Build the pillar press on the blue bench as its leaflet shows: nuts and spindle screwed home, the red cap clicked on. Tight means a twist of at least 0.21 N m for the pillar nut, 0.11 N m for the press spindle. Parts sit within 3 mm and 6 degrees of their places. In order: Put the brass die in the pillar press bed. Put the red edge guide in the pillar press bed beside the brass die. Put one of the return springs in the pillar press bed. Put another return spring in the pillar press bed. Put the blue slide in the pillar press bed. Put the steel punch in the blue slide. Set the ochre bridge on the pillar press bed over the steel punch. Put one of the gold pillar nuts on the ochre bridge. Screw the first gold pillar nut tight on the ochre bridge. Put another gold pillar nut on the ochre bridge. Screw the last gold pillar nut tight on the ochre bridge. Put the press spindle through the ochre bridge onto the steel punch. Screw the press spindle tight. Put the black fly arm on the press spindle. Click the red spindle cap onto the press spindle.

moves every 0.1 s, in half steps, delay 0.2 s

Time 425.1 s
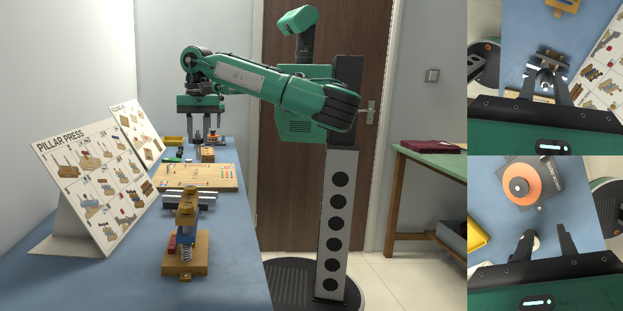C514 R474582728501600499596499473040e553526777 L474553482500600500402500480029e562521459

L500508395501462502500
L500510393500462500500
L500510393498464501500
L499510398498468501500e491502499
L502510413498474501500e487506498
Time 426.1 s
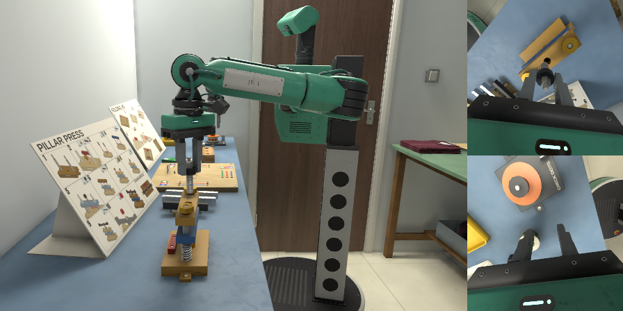C514 R474582728501600499596499473040e553525777 L474559437500600499426499433029e564517460

hold
hold
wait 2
L503496503
L504496505
L504496505
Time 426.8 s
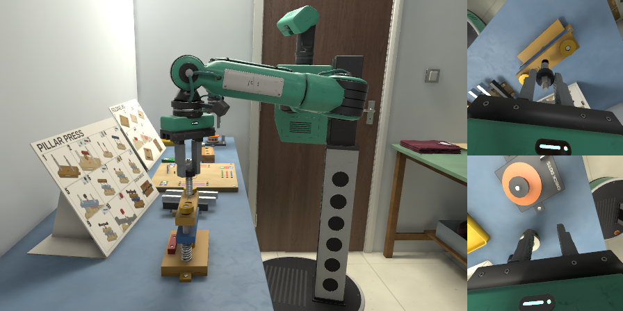C514 R474582728501600499596499473040e553525777 L474559436500600499427499432029e564517460

hold
hold
L498506501501502502500
L496514501
L498516501
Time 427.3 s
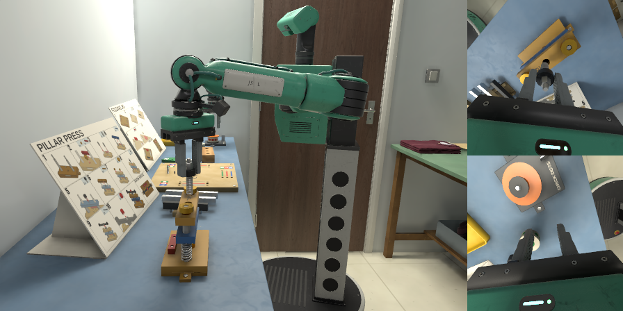C514 R474582728501600499596499473040e553525777 L474560437500600500426499433029e564517460

L501514502
L503510501
L504506501
L503504501
L503502501
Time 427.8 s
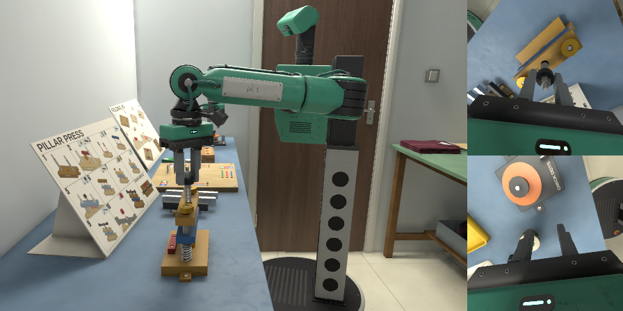C514 R474582728501600499596499473040e553525777 L473564437499600500426499433029e564517460

L501500502
hold
hold
L501500504501544502500
L501500504500586500500e500504500
L501500502500602500500
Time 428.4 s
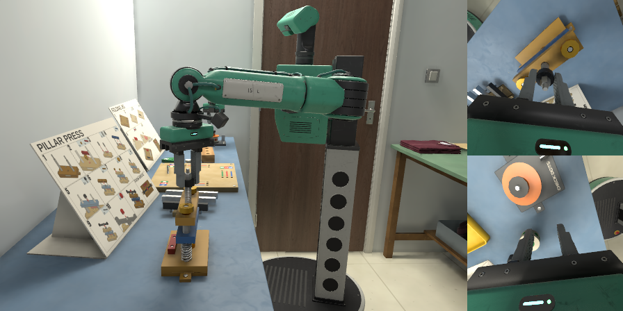C514 R474582728501600499596499473040e553525777 L473565436499600499423499436029e564517460

L501500504500604500500
L501500504500604500500e500504500
L501500504500602500500
L501500504500602500500
L501500504500604500500e496502499
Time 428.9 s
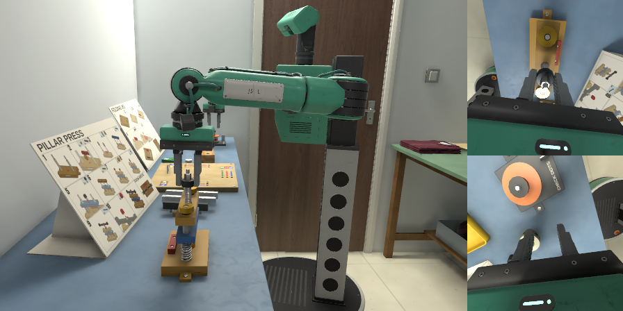C514 R474582728501600499596499473040e553526777 L473565436499600500403499525029e564518460

L501498504500604500500
L501498504500604500500
L501498504498602501500e497506499
Re500502500 L501498504498602501500
L501498502498604501500
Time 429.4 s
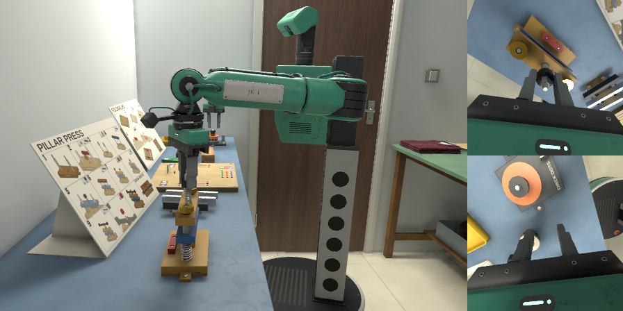C514 R474582728501600499596499473040e553525777 L473565436499600501465499594029e564518460

L501498504498604501500
L501498502498602501500
L501498502498602501500
L501498502498604501500e500504500
L501498502498604501500
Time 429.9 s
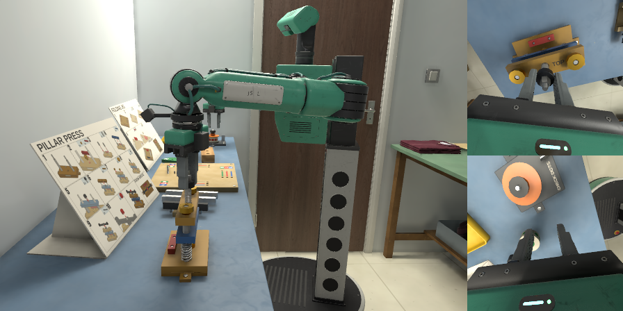C514 R474582728501600499596499473040e553526777 L473566436499600501557500582029e564518460

L501498502499602503500
L501498502499602503500
L501498502499604503500e500504500
L501498502499604503500
L501498502499602503500
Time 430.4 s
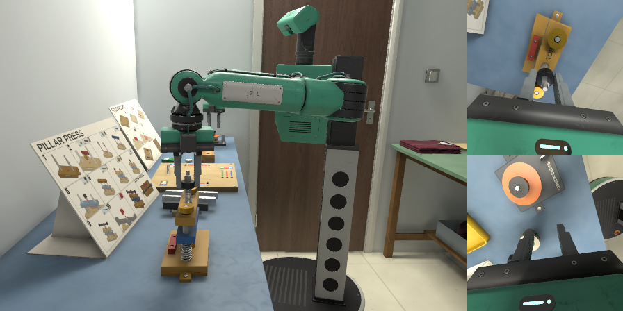C514 R474582728501600499596499473040e553526777 L473566436500600500600500500029e564518460

L501498502499602503500e497504499
L501498502501602502500
L501498502501594502500
L501498502501560502500
hold
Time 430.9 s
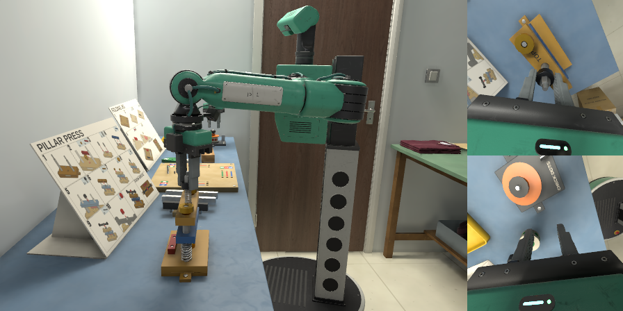C514 R474582728501600499596499473040e553526777 L473566436500600500557500418029e564519460

hold
hold
L501498502501500502510
L501498502501500502508
hold
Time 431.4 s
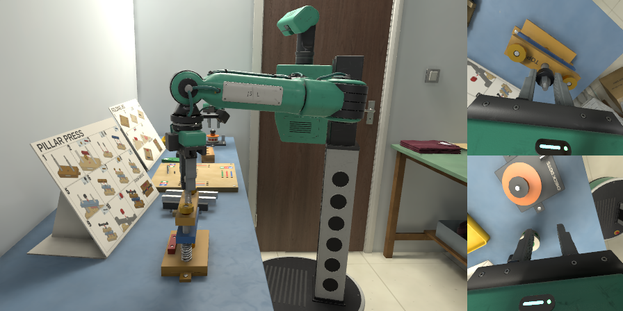C514 R474582728501600499596499473040e553526777 L473566436500600500542500409031e564519460

hold
L504496501500474500500
L503496501500432500500e500504500
L503498503500402500500
L503498501500394500500
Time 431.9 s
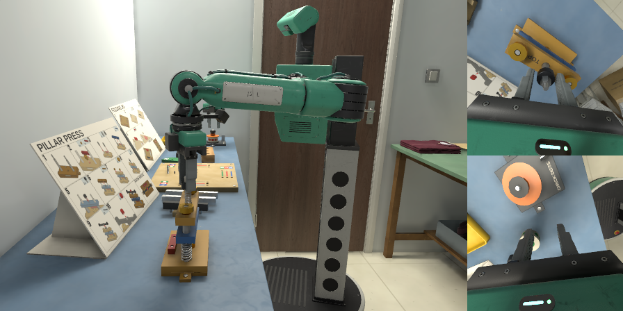C514 R474582728501600499596499473040e553526777 L473566437499600500554501416037e564519460

L503498501500392500500e500504500
L503498501500392500500
L503498501500392500500
L503496501500392500500
L503496501501392502500e500500500
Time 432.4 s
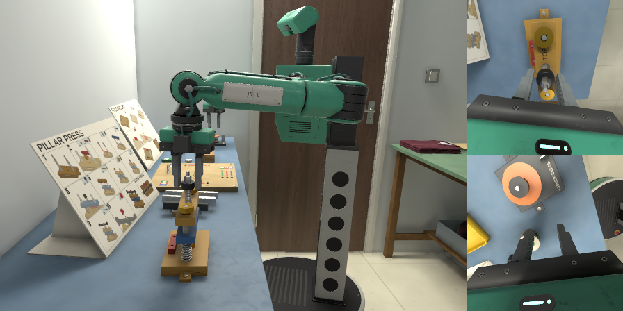C514 R474582728501600499596499473040e553526777 L473566437499600500600501501037e564519460

L503498501501392502500
L503498501500392500500
L501496502502392499500e496502499
L501496502503392501500
L503498501501394502500
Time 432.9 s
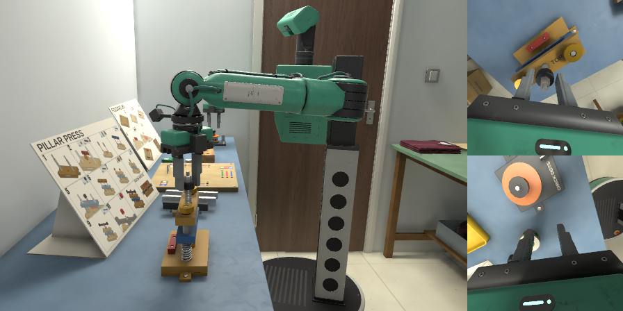C514 R474582728501600499596499473040e553526777 L473566437499600500552501585037e564518460

L504498501500394500500e500500500
L503496501500392500500
L501498502502392499500
L503498501502392499500e496500499
L503498501500392500500
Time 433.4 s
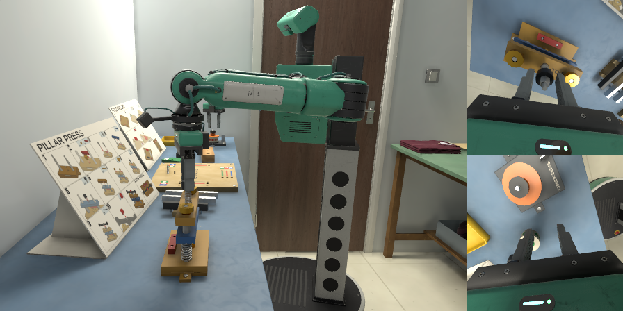C514 R474582728501600499596499473040e553526777 L473566437499600500455500589037e564518460

L503498501501392502500
L503496501501392502500e500500500
L503496501500392500500
L503498501500392500500
L503498501500392500500e500502500
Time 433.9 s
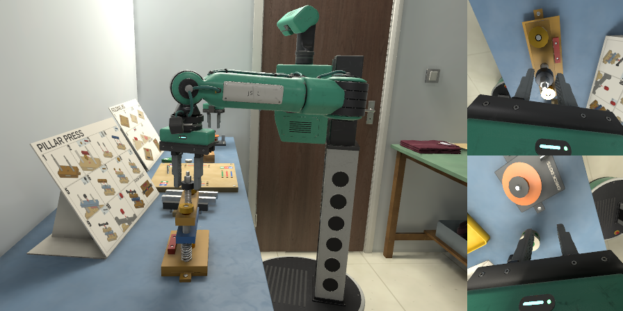C514 R474582728501600499596499473040e553526777 L473566437499600500400499509037e564518460

L503498501500416500500
L503498501501460502500
hold
L503496501500500500500
L503496501500500500463
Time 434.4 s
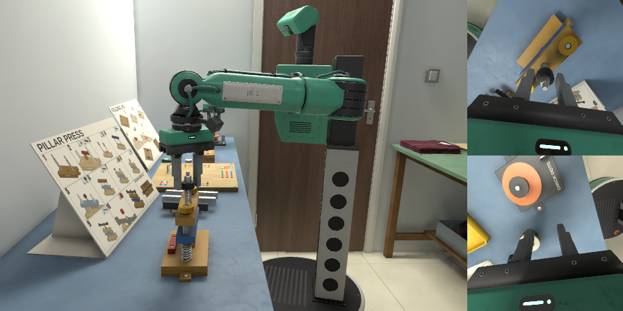C514 R474582728501600499596499473040e553526777 L473567437499600500418499443037e564518460

hold
L503498501
hold
L503498501500526500500
L503498501500568500500
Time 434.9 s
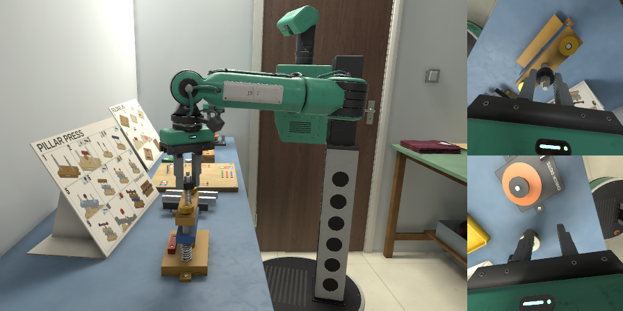C514 R474582728501600499596499473040e553526777 L473566437499600500418499443029e564518460

L503498501498598501500e500504500
L503498501498606501500
L501498502498608501500
L501498502498608501500
L501498502498608501500e493506498
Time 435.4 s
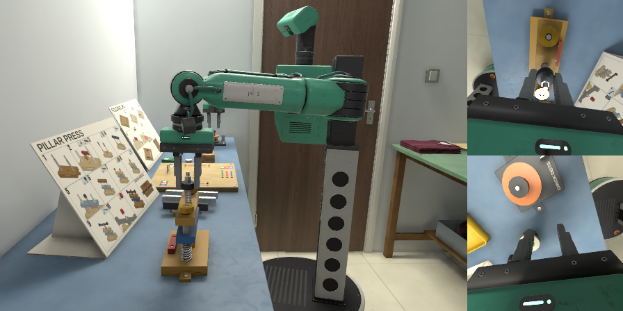C514 R474582728501600499596499473040e553526777 L473567437499600500403499523029e564518460

L501498502500608500500
L501498502500608500500
L501498502498608501500
L501498502498608501500e500506500
L501498502498608501500
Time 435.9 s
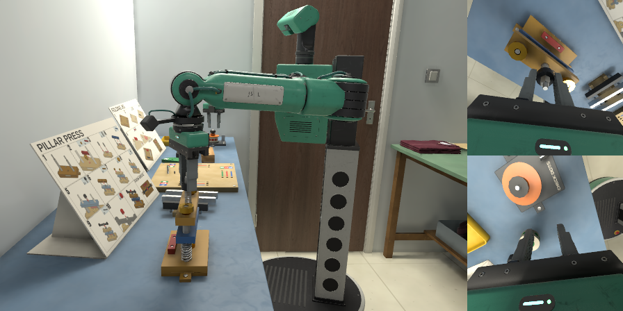C514 R474582728501600499596499473040e553526777 L474567437499600500469499595029e564518460

L499498503498608501500
L499498503498608501500
L499498503498608501500e500506500
L499498504498608501500
L499498504499608503500
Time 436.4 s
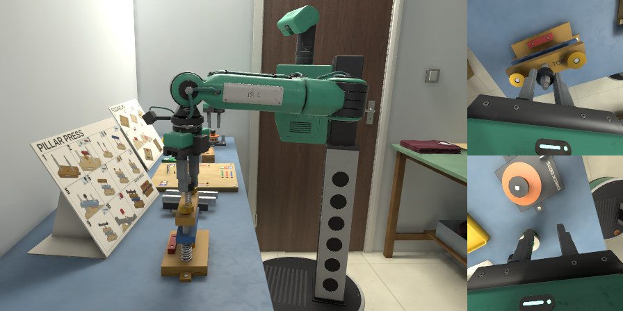C514 R474582728501600499596499473040e553526777 L473567436500600501564500577029e564518460

L499498504499608503500
L499498504499608503500e497506499
L501498504501608502500
L501498504501608502500
L501498504501608502500e500504500
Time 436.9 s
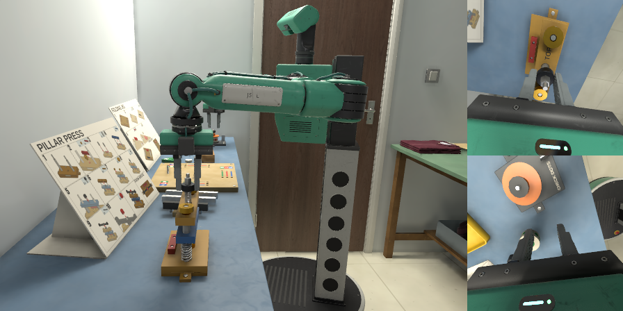C514 R474582728501600499596499473040e553526777 L473568436500600500599500486029e564519460

L501498504501608502500
L501498504501608502500
L501498504501584502500
L501498504501540502500
hold
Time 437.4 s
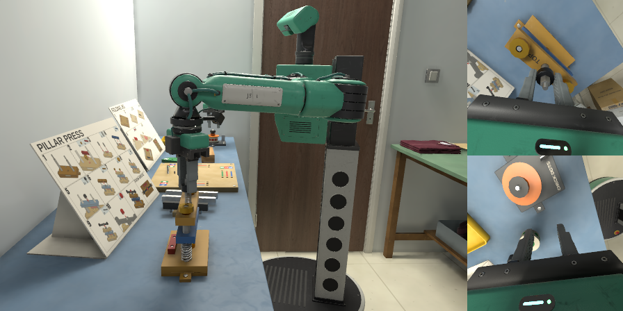C514 R474582728501600499596499473040e553526777 L473568436499600500547500411029e564518460

hold
L503498503501500502510
L503498503500500500508
hold
hold
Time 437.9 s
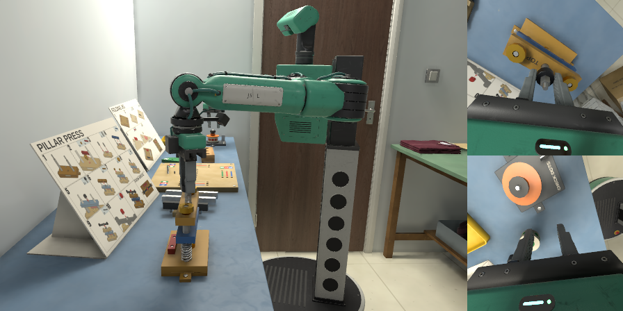C514 R474582728501600499596499473040e553526777 L473568436499600500542500409038e564518460

L503496501501492502500
L503496501501454502500e497510499
L503498501501414502500
L503498501500396500500
L503498501502392499500
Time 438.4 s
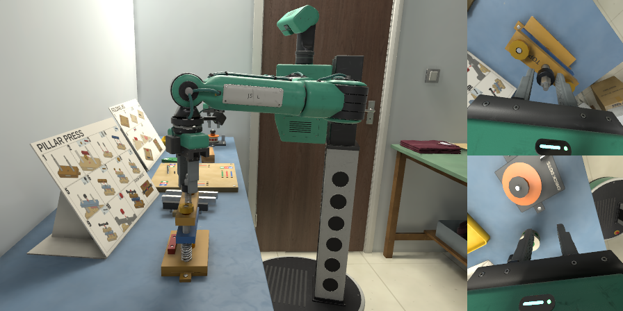C514 R474582728501600499596499473040e553526777 L473568437499600500562501422037e564519460

L501498502500392500500e496504499
L503498501500392500500
L503496501500394500500
L503496501500392500500
L503498501501392502500
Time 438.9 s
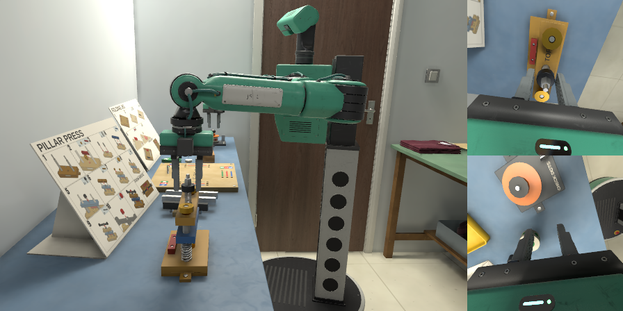C514 R474582728501600499596499473040e553526777 L473568437499600500599501511037e564519460

L503498501501392502500e500502500
L503496501502392499500
L503496501502394499500
L503498501500394500500e500500500
L503498501500392500500
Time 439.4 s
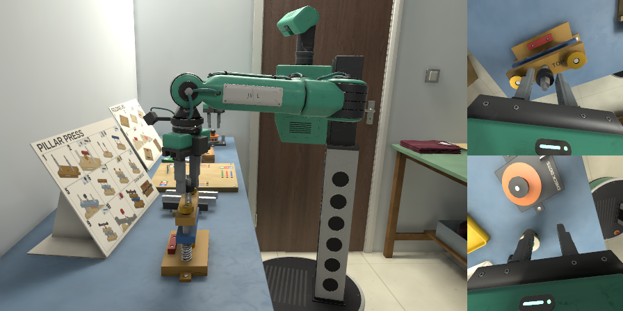C514 R474582728501600499596499473040e553526777 L473568437499600500534500594037e564518460

L503498501501392502500
L503498501501392502500e500500500
L503498501500392500500
L503498501502392499500e496502499
L503498501502392499500
